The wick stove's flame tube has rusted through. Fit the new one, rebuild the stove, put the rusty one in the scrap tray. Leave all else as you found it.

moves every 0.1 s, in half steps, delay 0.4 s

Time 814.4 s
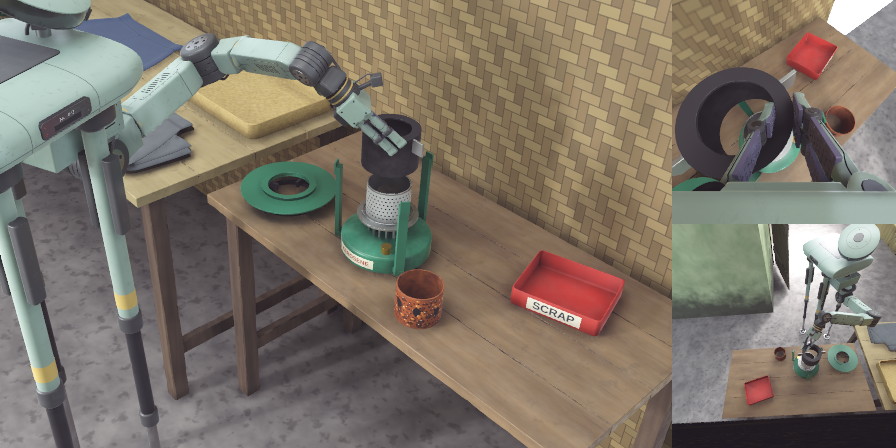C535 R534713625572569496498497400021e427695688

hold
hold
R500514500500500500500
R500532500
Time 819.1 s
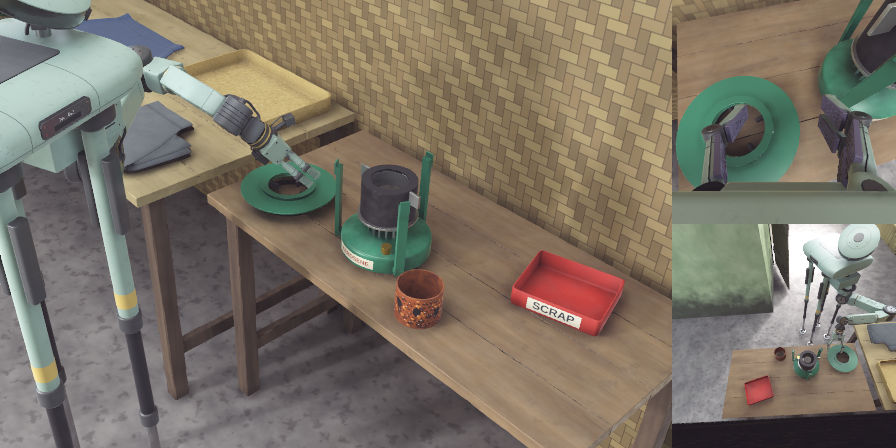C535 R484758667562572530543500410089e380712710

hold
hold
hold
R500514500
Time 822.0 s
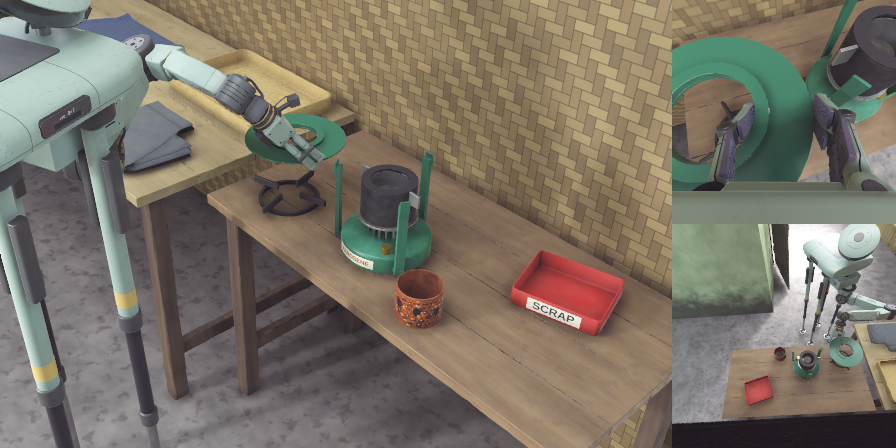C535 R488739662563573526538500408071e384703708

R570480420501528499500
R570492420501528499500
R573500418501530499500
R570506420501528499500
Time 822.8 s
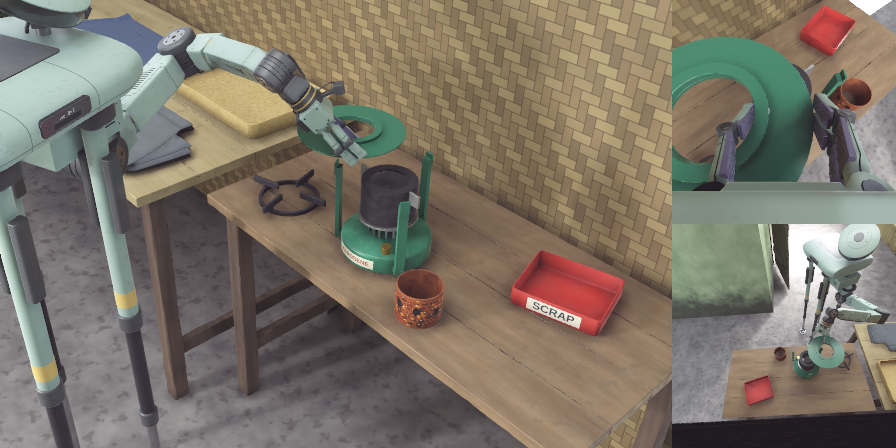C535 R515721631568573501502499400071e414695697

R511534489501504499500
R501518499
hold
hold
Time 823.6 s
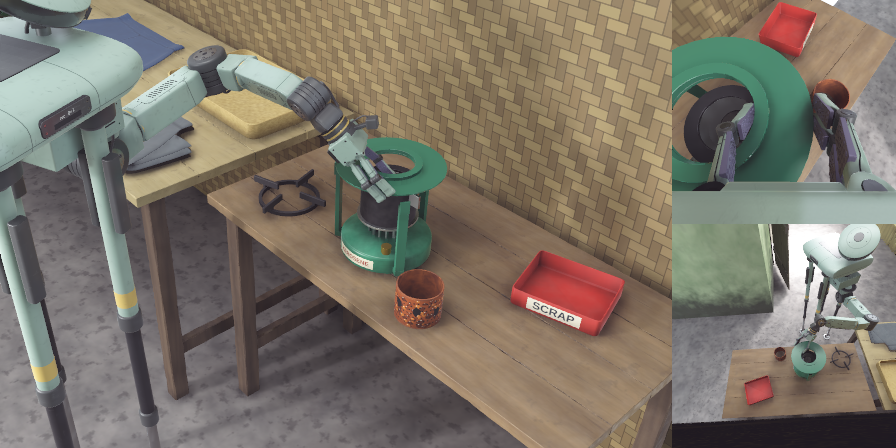C535 R530731614567573487482499402071e430702689

R497522500
R500516500
R500510500
hold
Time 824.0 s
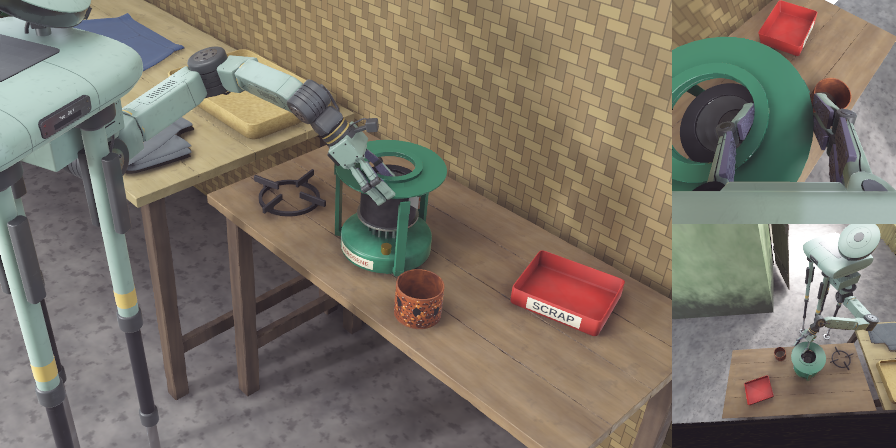C535 R531733614568572487482499402071e430703689

R500500500500500500500
R500500500
hold
R500502500500500500512
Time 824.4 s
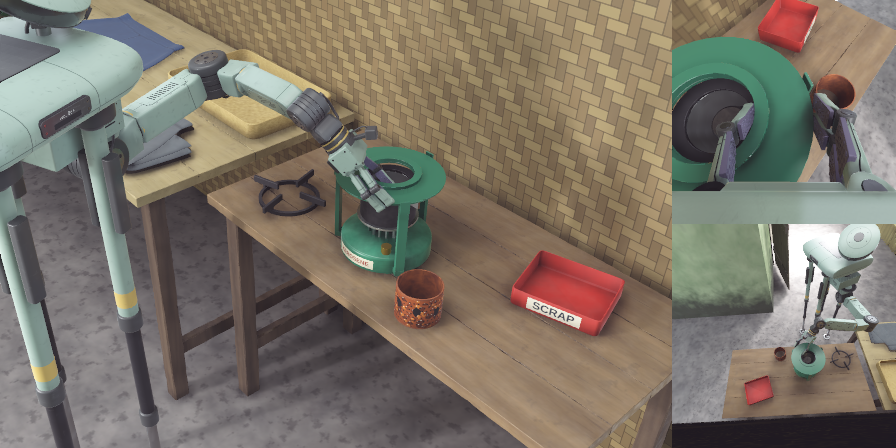C535 R530737614568572487482499402071e430705690

hold
hold
hold
hold
hold
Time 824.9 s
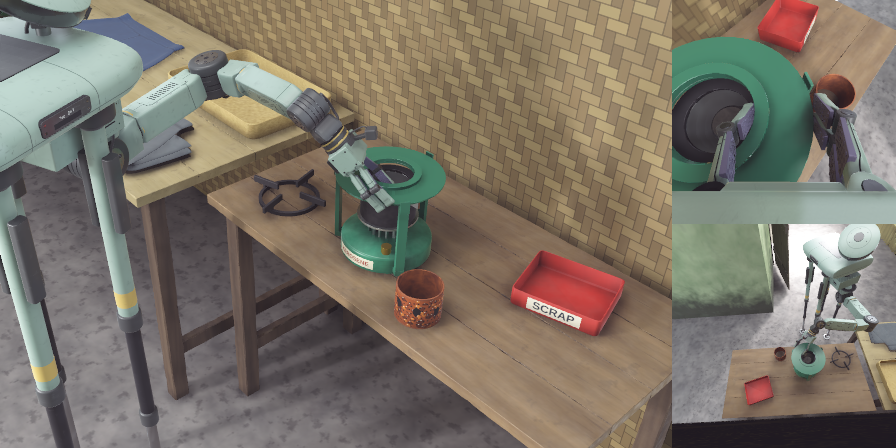C535 R530737614568572487482499402072e430705690

R500484500500500500505
R499466501
R493448510500494500500
R486440523500486500508
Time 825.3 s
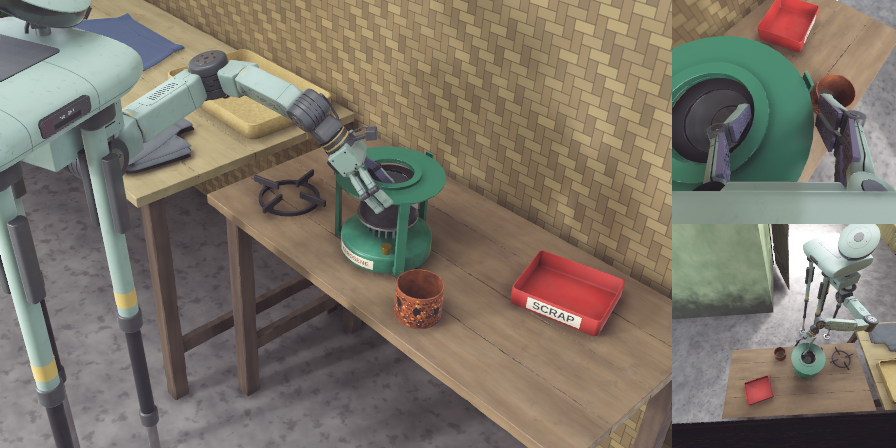C535 R530738614568572487482499402083e430705690

R473448544500476500500
R462464561500468500500
R457474570500464500500
R455482571500462500500
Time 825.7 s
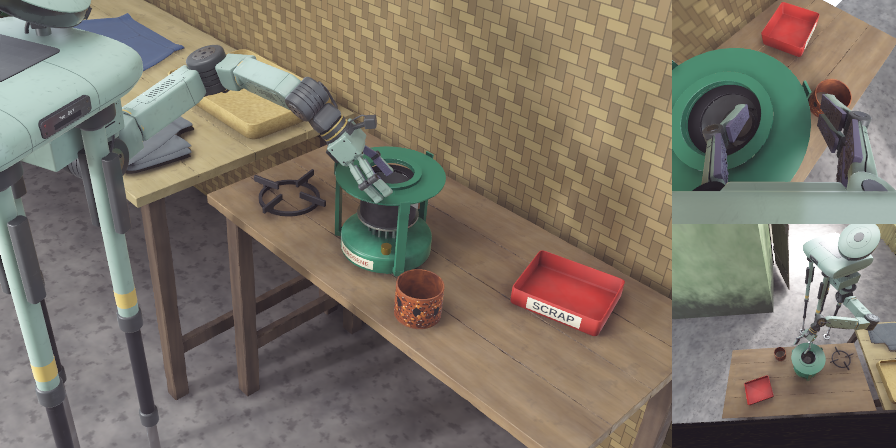C535 R529730616568572489485499401089e429702689

R457488570501462501500
R455492571501460501500
R457494570501462501500
R455498571501462501500e469490511
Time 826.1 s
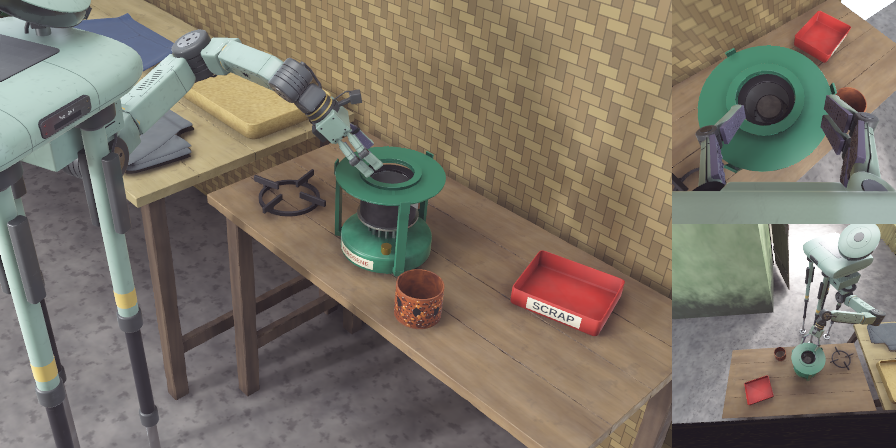C535 R521722629569572505509499400096e421694692

R454502570500462500500e480514514
R455508568500462500500e485522516
R457518570501462501500e482512513
R455530571501460501500
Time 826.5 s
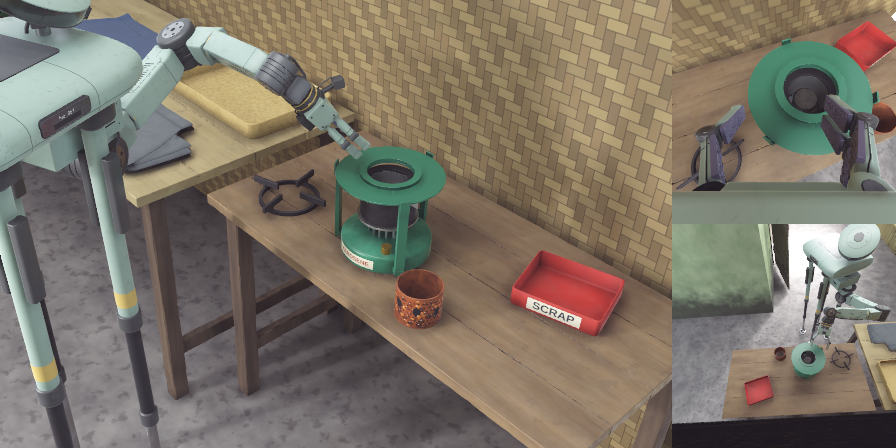C535 R511720644564572525536499407096e413689695

R455548568501462501500e469492509
R456564564501464501500e470498510
R464580554499470501500e482518513
R469596545499474501500
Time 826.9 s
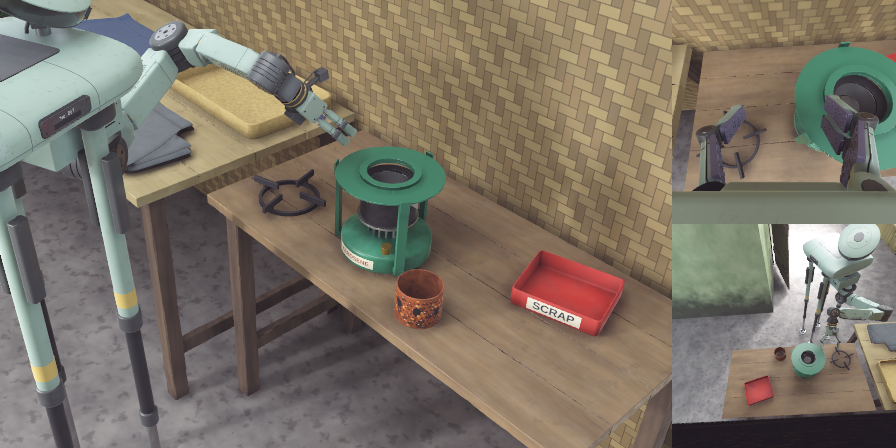C535 R501723660555572542562499421096e408692699

R478604534501482501500
R483606523501488501500
R490606513500492500500
R494604509500494500500
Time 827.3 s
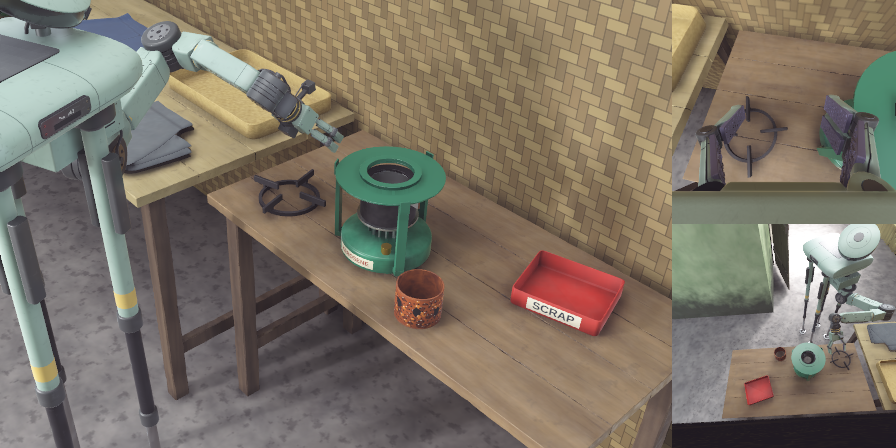C535 R493738673542573554579499439096e402693701

R497582503
R499560499
R499530499
R500512500
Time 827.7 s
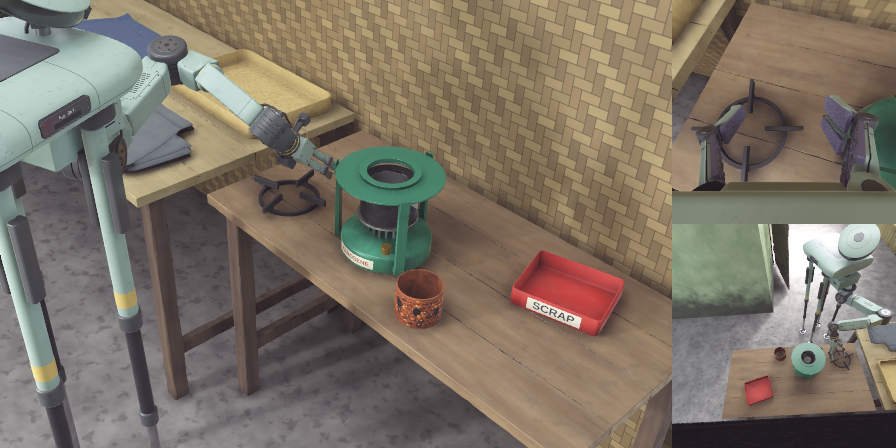C535 R490761677537572558584500446096e402703704

hold
hold
hold
R500514500
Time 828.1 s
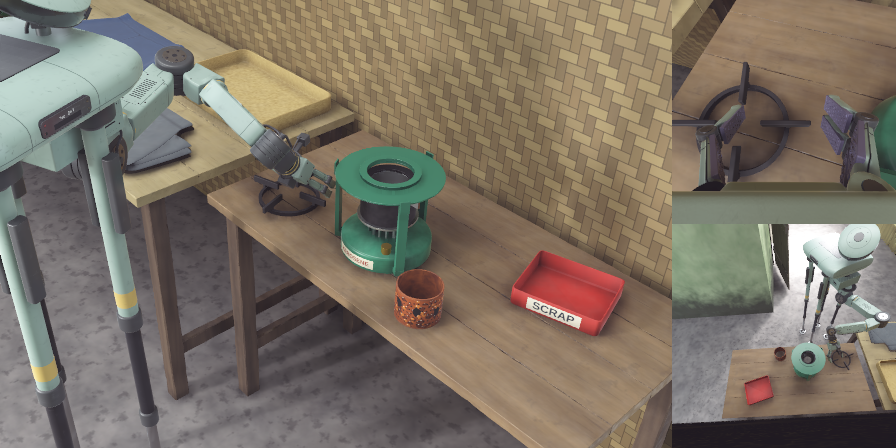C535 R489772677537572559585500447096e405710704

R501530499
R501544499
R501550499500500500471
R501538499
R500520500
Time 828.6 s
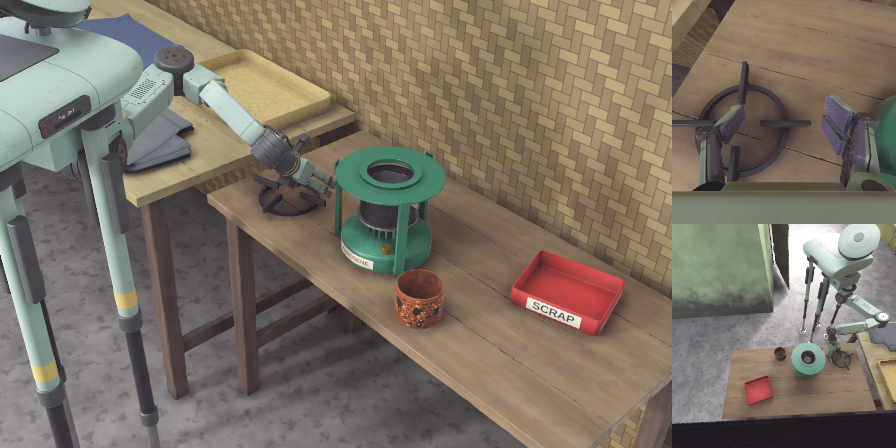C535 R489773677537572559585500447096e405711705

hold
R500502500
R500500500
hold
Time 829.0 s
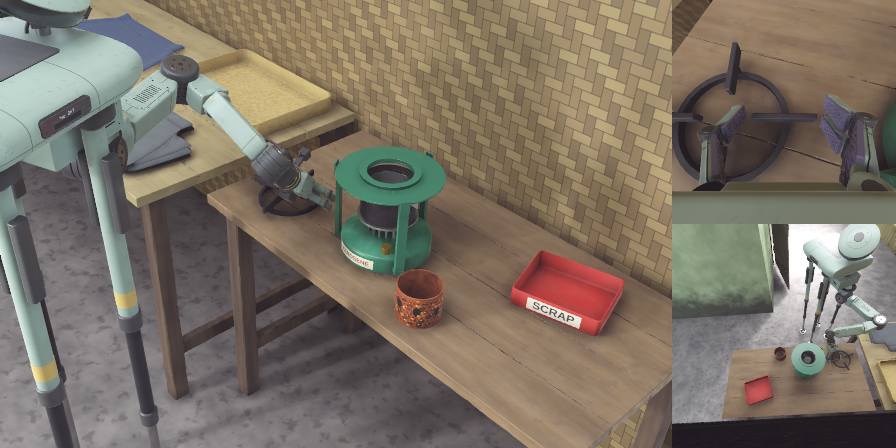C535 R490782677537572559585500447092e407716704

hold
hold
R500486500
R500466500
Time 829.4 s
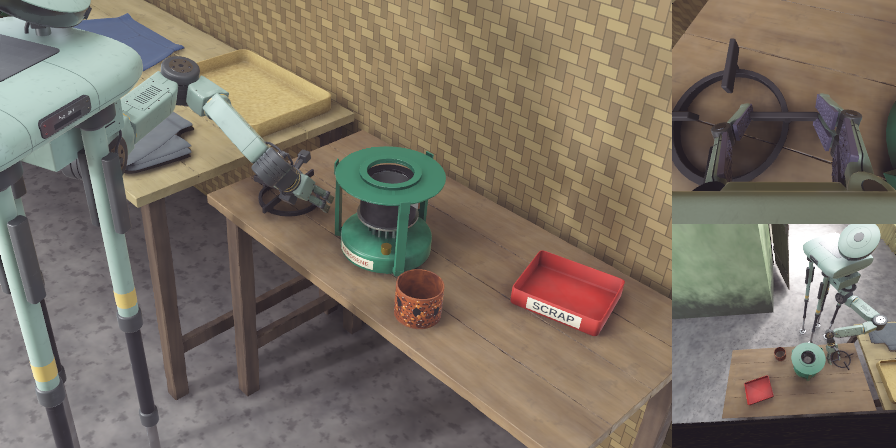C535 R490783677537572559585500447078e407716704

R500434500
R500408497501502501500
R501396496e491442494
R506394494501502501500e493442493
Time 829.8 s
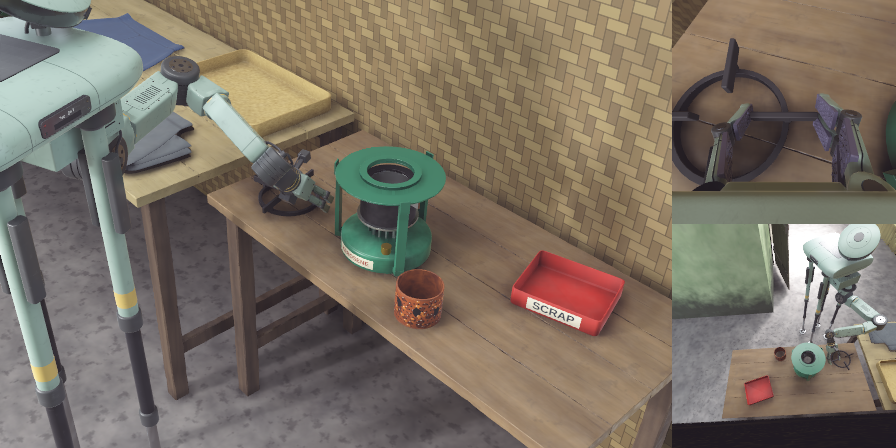C535 R490783677537572558585500447077e406716704

R508388491501506501500e494444489
R510392487501508501500e496448487
R514392483503510500500e499448484
R518396476503512500500e501450484
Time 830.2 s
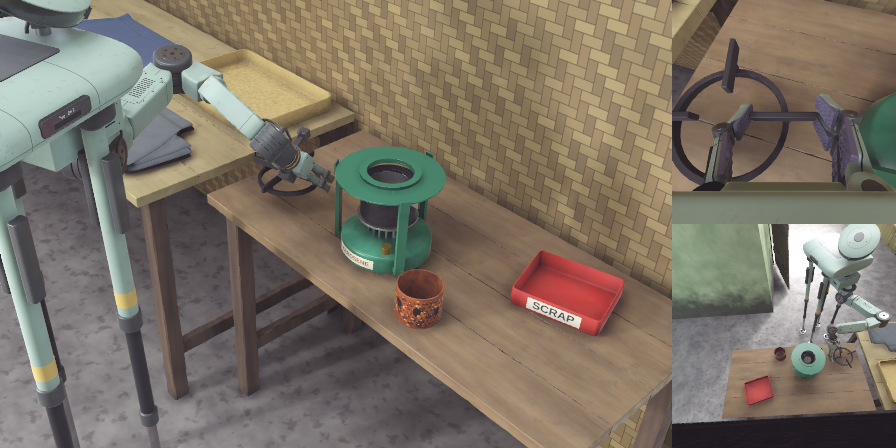C535 R490765677537573558584499446077e404707704

R528400463501518501500
R537412452501524501500
R545440440503532500500
R552462430501536499500
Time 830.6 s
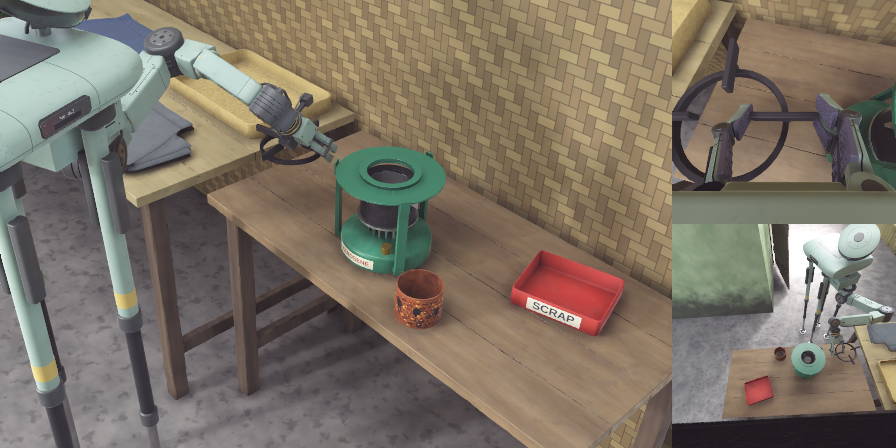C535 R492742674540573556581499442077e402696702

R553478429500536500500
R555484428501538501500
R552486428503536500500
R551486429501536499500
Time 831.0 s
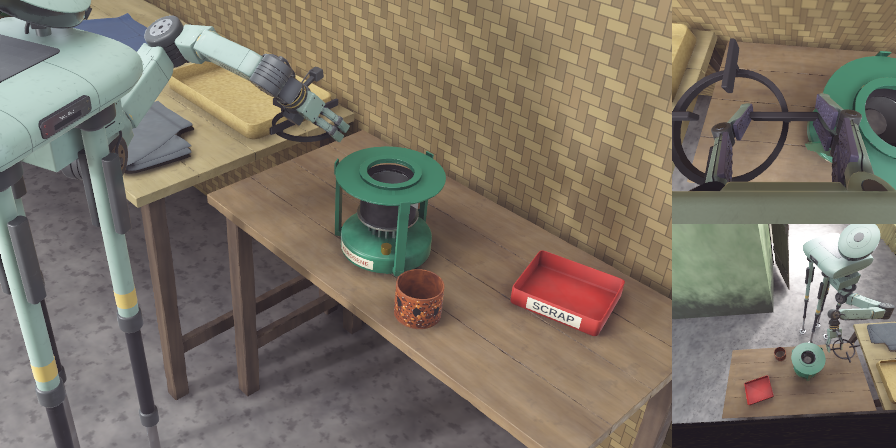C535 R500724664550573548569500428077e406689698

R552486428501538499500
R552486428500538500500
R552486428500536500500
R551490429503536500500
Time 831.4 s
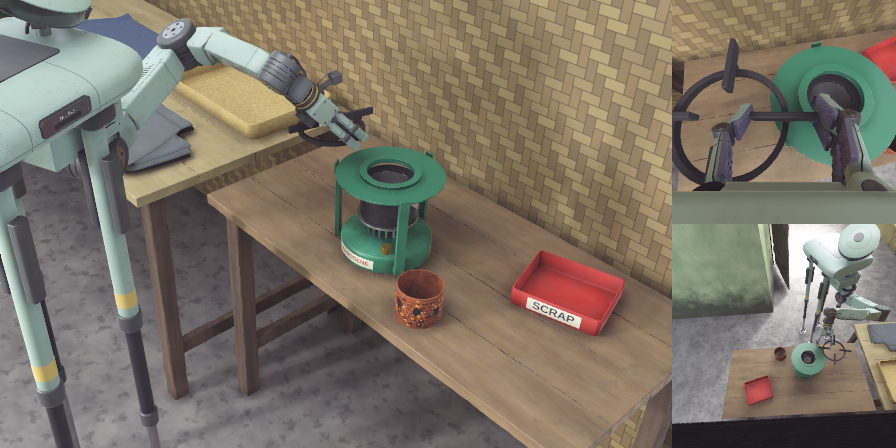C535 R512720648561573532547500412077e414689695

R549502430503536500500
R545516438501532499500
R532534453501522499500
R517546474501512499500
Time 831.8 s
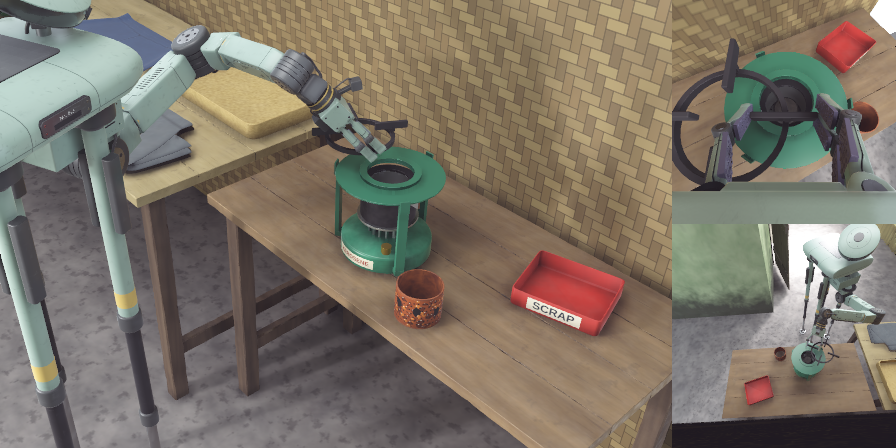C535 R523717632567573513520499402077e423692690

R507534490501506499500
R501518499
hold
hold
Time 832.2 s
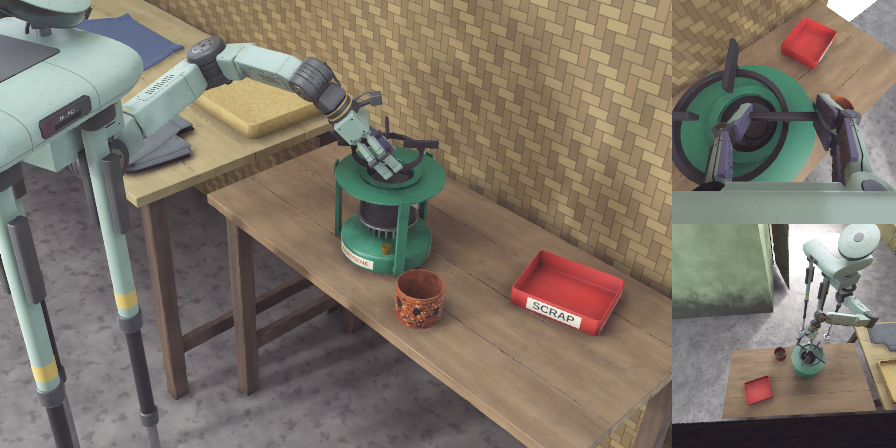C535 R533721619569573497497499400077e431696686

R499498501503500500500
hold
R500500500
R500508500
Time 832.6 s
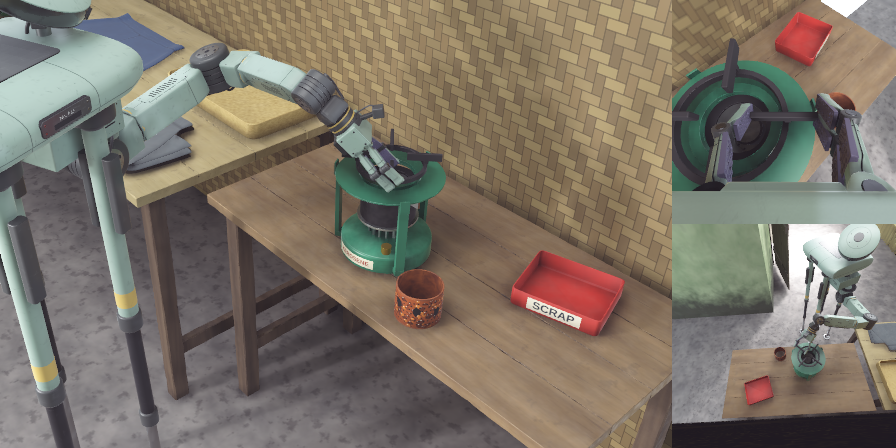C535 R534726617569572495494499400077e432699686

R497516500501500501500
R497520500
R499518501
R499512501
R499506501
R500502500
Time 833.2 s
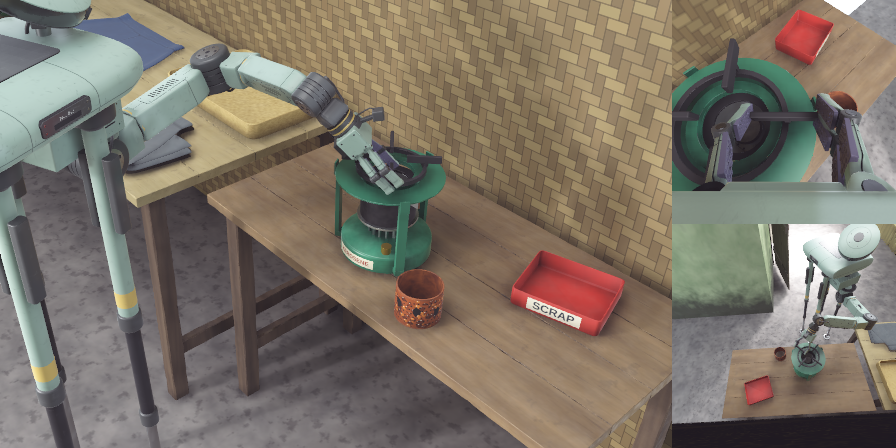C535 R534728617569573495494499400077e432700686

hold
hold
hold
R500502500497500500512
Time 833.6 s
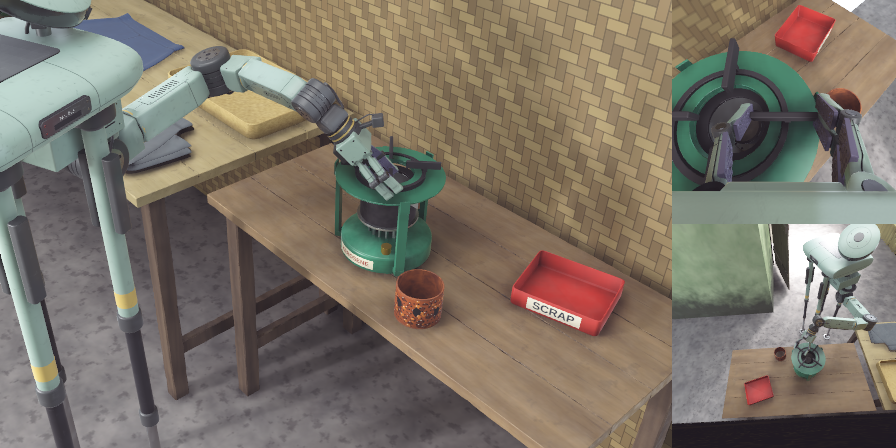C535 R534731618569572495494500400077e432702687

hold
hold
R499500499
hold
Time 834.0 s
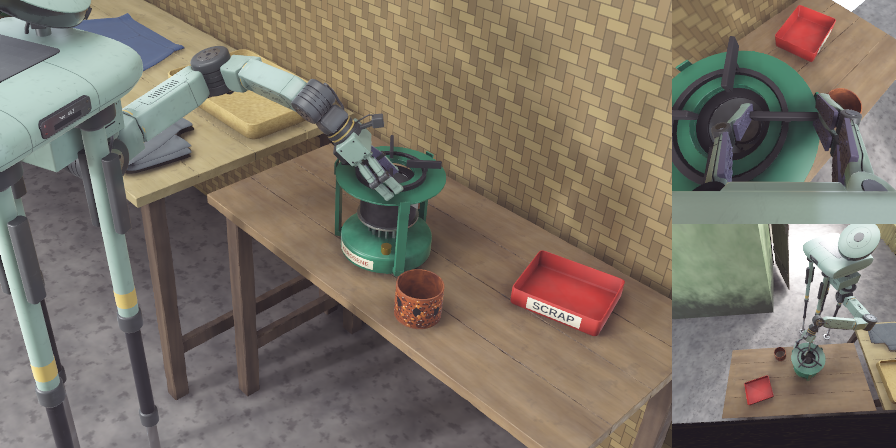C535 R534731617569572496494500400077e432701687

hold
hold
hold
R500486500500500500504
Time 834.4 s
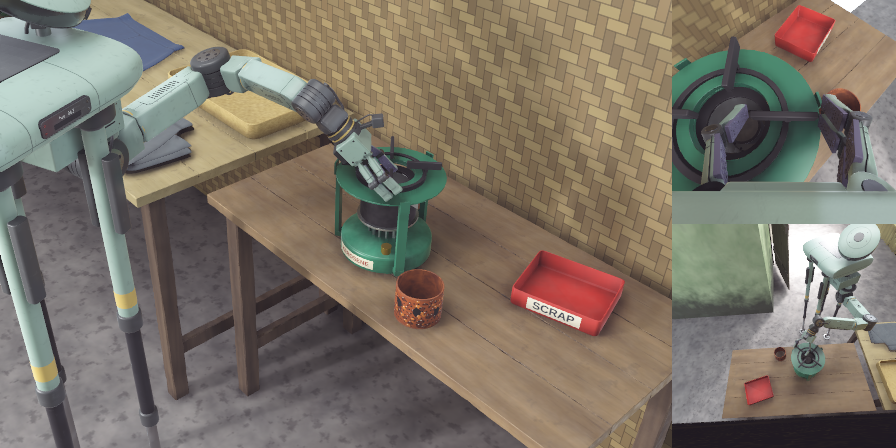C535 R534732618569572495494499400089e432702687

R500470500
R501452493
R510444482500498500527
R521456456501496499500
R531478429501494499500
R539500412500492497500e562492426
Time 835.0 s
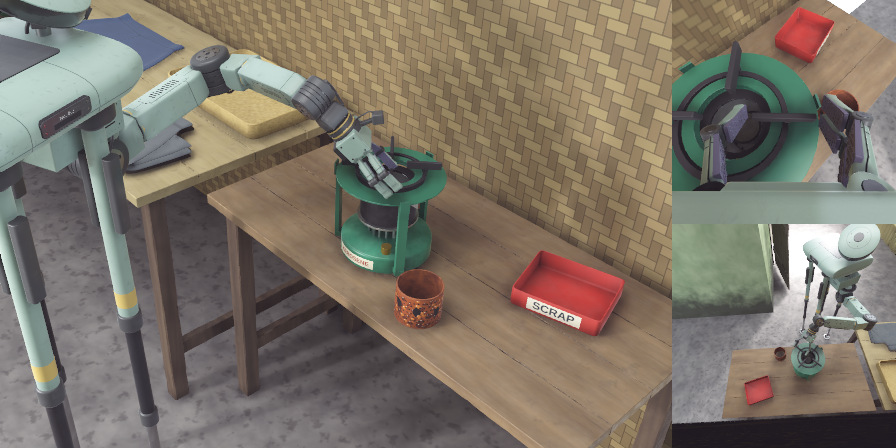C535 R534729618569572495494499400093e432701687

R541516411501490496500
R541532411501492496500
R536544418501492496500
R532564425500494497500
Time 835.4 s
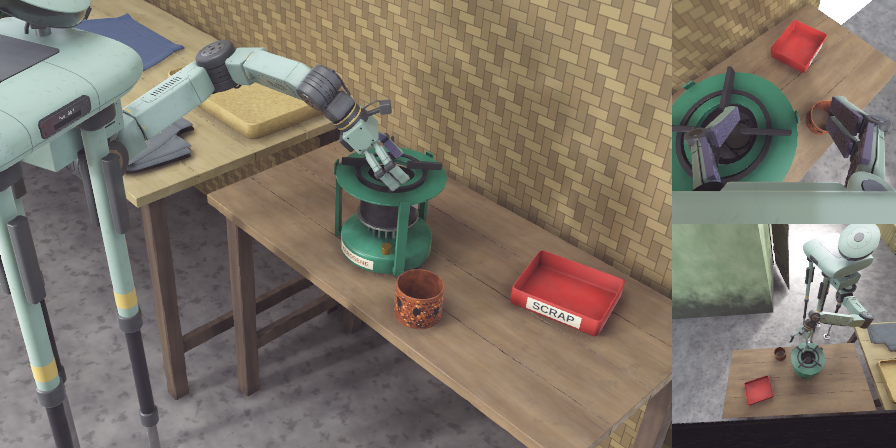C535 R538720608569572497497499400111e439694678

R527578439500496497500
R521592453500496497500
R517600466
R510600479
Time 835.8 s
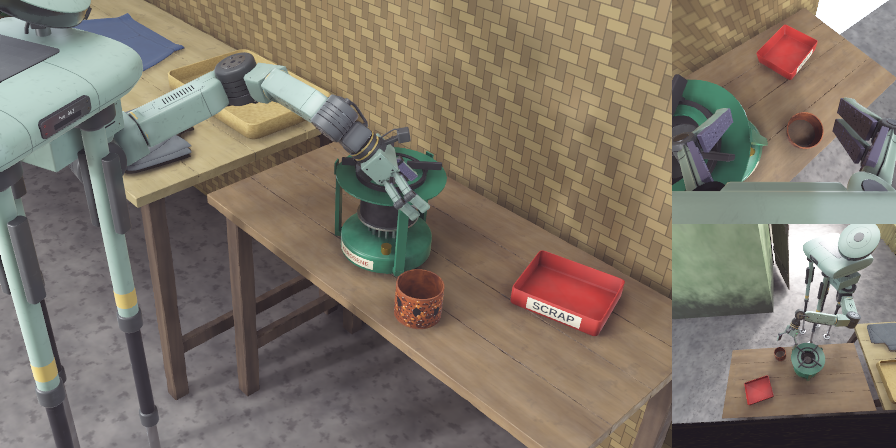C535 R547726589571571502503500400120e451695660

R504598490
R501576496499500499500
R499554499
R499528499500500500500
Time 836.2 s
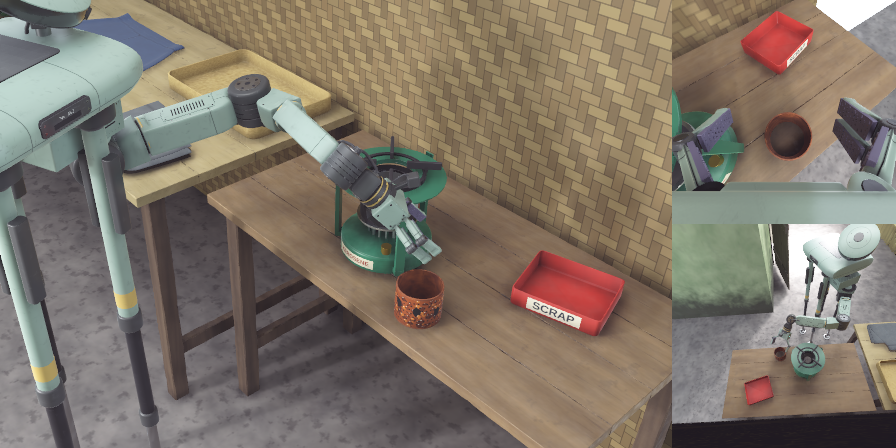C535 R551744578571570505507500400120e458704651

R500512500
hold
hold
hold
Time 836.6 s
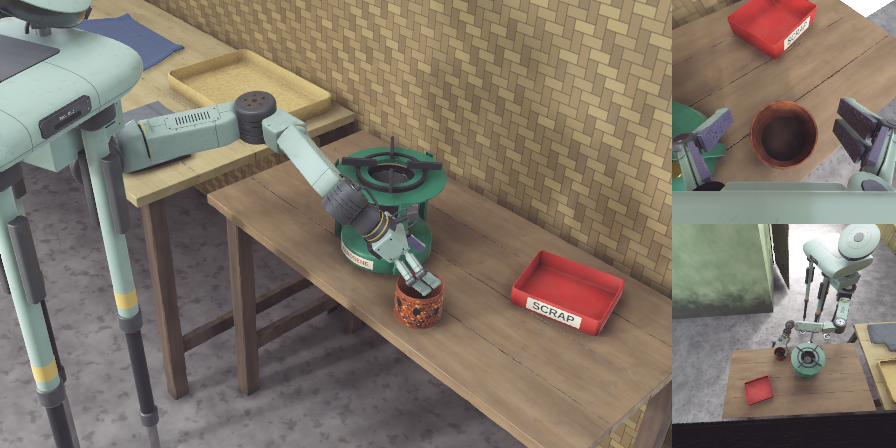C535 R552761577572569505507500400120e459713650

R499512501
R499528501
R500544500
R500552500
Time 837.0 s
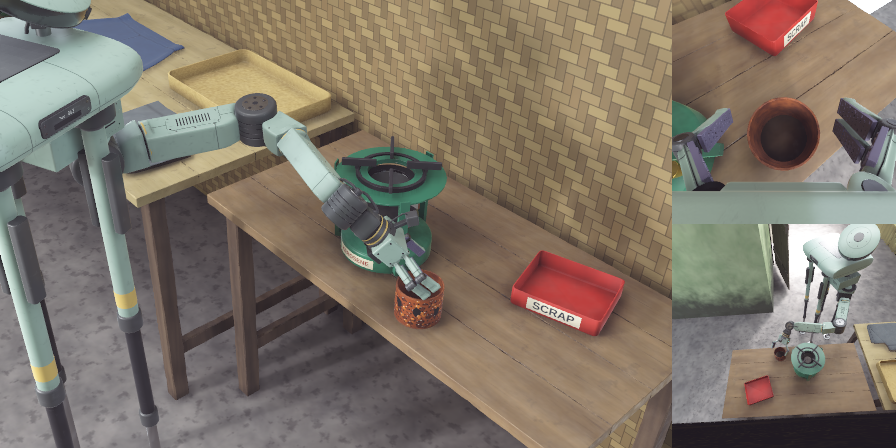C535 R552763577572570505507500400120e459714650

R500556500
R500554500500500500476
R500536500
R500518500
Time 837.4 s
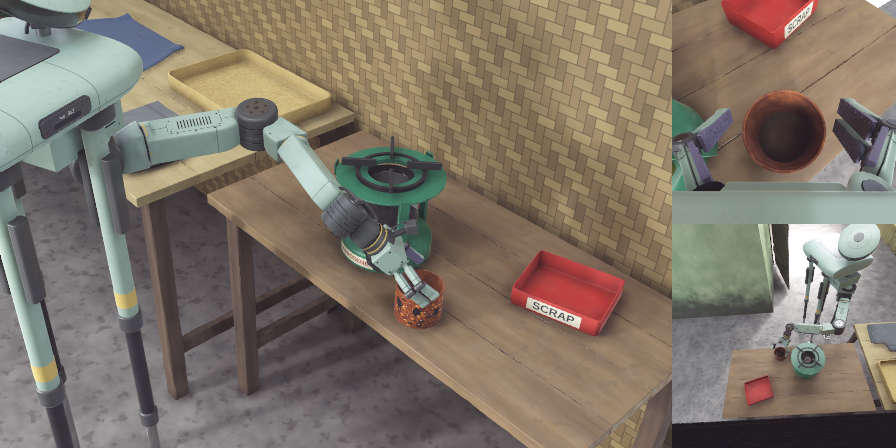C535 R552770577572570505507500400120e460716650

hold
hold
hold
hold
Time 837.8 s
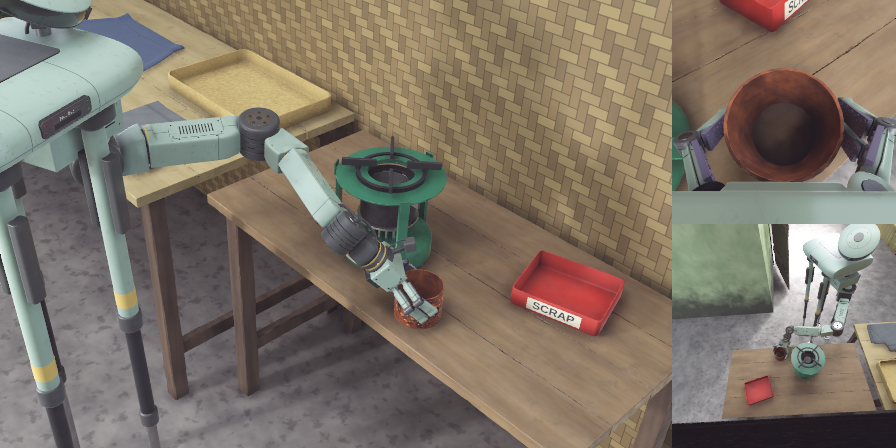C535 R552779577572570505507500400113e460722649

R500500500500500500493
R500500500500500500504
hold
hold
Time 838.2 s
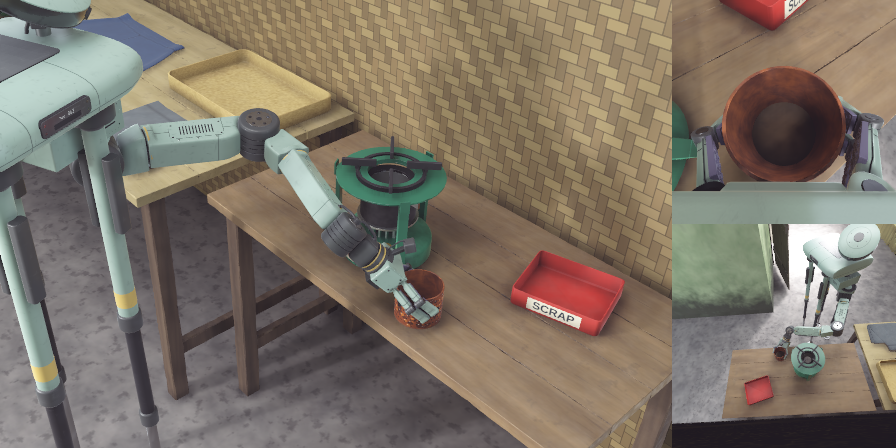C535 R552780577572570505507500400100e460723649

R500488500
R500472500
R500444500
R500424500e497454503
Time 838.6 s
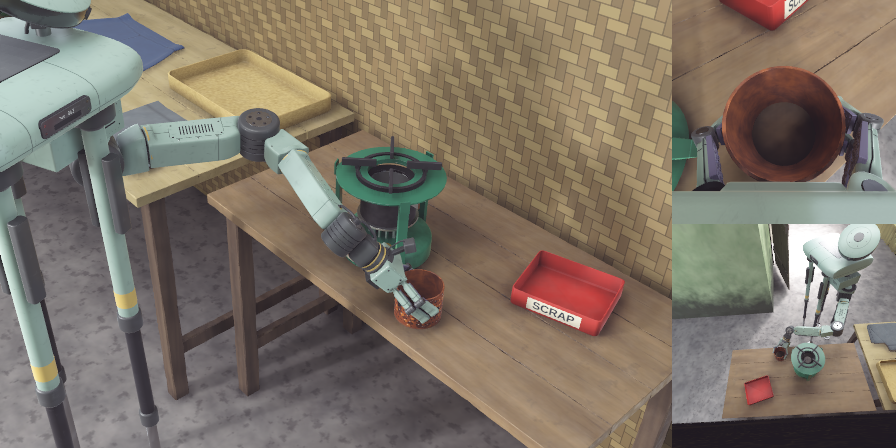C535 R552780577572570505507500400100e460723649

R500426500
R500436500
R500464500
R500482500
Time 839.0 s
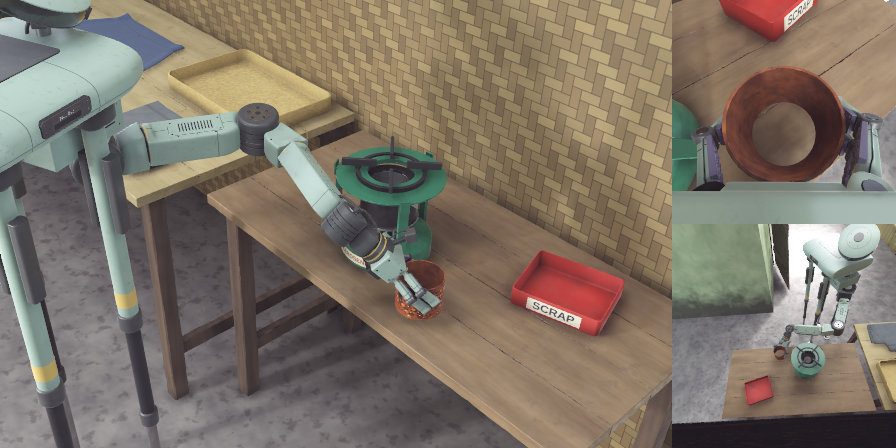C535 R552771577572570505507500400100e460720650

hold
hold
hold
B499499500
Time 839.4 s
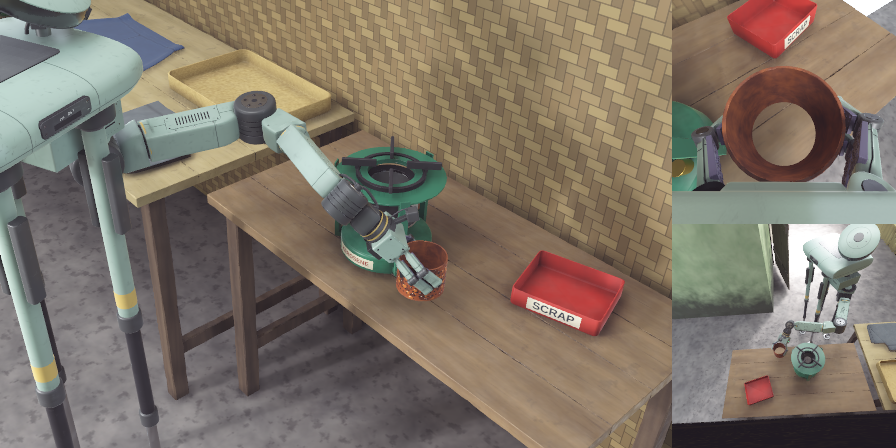C535 R552760577572570505507500400100e459712650

B498497502
B496494504
B493490506
B490486507
B487483509
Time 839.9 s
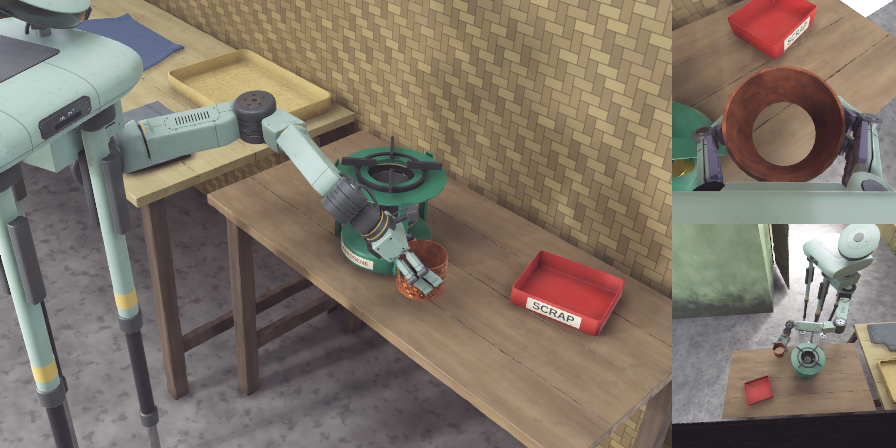C535 R552760577572570505507500400100e459712650

B485479511
B484476513
B482474515
B479471517
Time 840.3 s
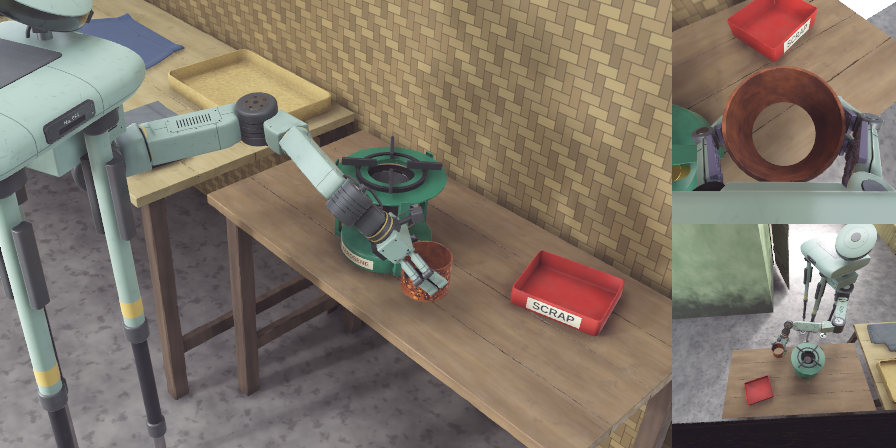C535 R555760575572570506509500400100e460712647

B478469518
B476466519
B475463520
B474461521
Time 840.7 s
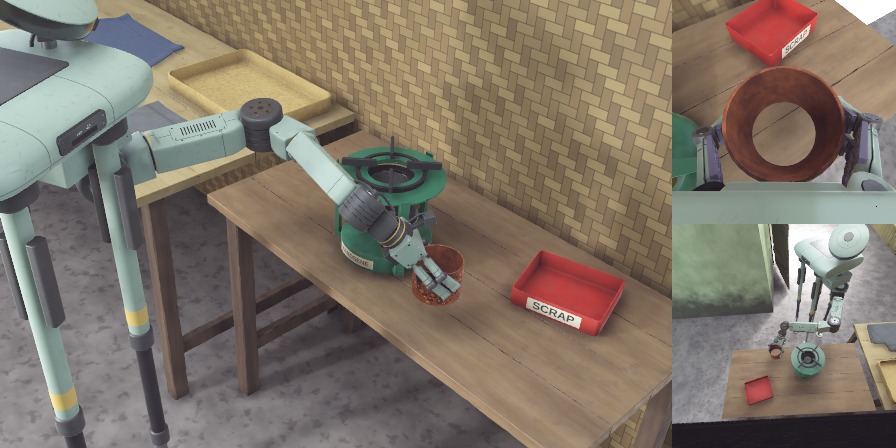C535 R560760573571570509512500401100e463712641

B472459522
B470458523
B470457524
B470456525
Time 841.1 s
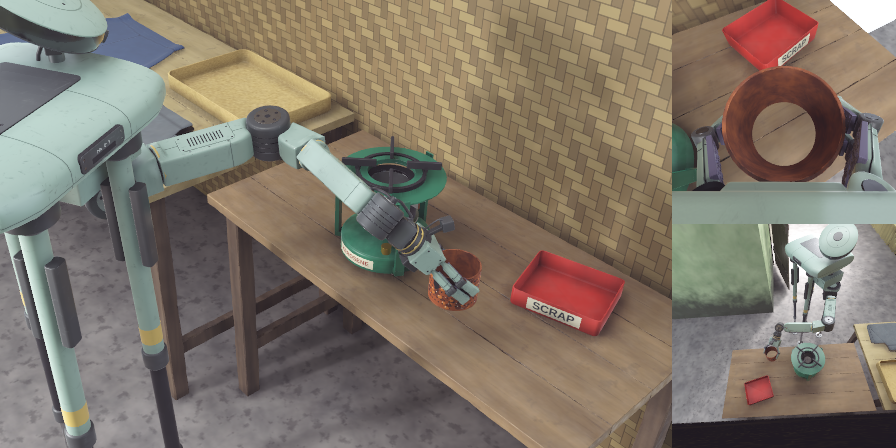C535 R569760569571570514519500402100e468712632

B469456525
B469455525
B469455524
B469455525
